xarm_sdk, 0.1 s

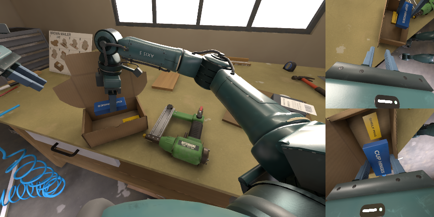R 521 -27 137, 2 21 -98, -100 6 -1, 54. L 616 173 218, -2 -55 -84, -100 4 -1, 30. Base. Head -26 40. Camera 106 -37 422, 69 -33 -64, -43 -90 0
right.set_servo_cartesian([520.9, -27.1, 136.9, -179.6, 12.1, -93.6])
right.set_gripper_position(420)
left.set_servo_cartesian([616.1, 172.8, 217.7, -179.6, -33.1, -92.7])
left.set_gripper_position(232)
base.move(0.0, 0.0, 0.0)
head.move(-25.7, 40.1)

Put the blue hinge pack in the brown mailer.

right.set_servo_cartesian([526.4, 0.2, 117.8, -179.7, 12.5, -92.4])
right.set_gripper_position(392)
left.set_servo_cartesian([616.1, 172.4, 217.8, -179.6, -33.1, -92.7])
base.move(0.0, -0.2, 0.0)
head.move(-25.6, 40.1)
